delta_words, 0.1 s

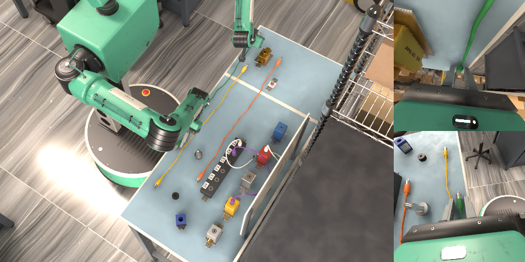R -122 1740 794, -39 70 -59, -84 -1 55, 24. L 227 1743 1323, 38 71 59, -84 -1 55, 24. Base. Camera 1759, -3 90 44, 100 3 0

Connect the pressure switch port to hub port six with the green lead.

R right 0 L up 1 tipaway 0 B500500500
